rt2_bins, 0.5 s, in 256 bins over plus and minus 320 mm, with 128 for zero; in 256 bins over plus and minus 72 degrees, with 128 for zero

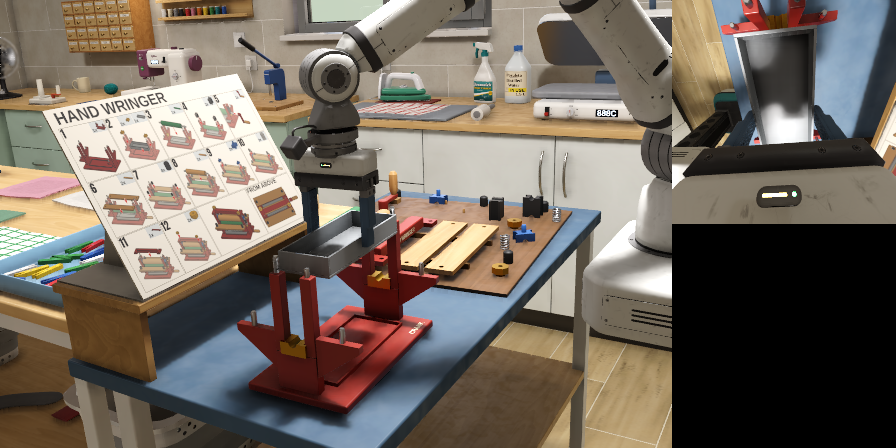R 432 452 198, -1 0 -100, 100 7 -1, 79. Base. Camera -148 1259 528, 56 -77 -30, -82 -57 -6

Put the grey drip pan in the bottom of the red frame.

0 128 129 85 128 128 129 94 128 128 128
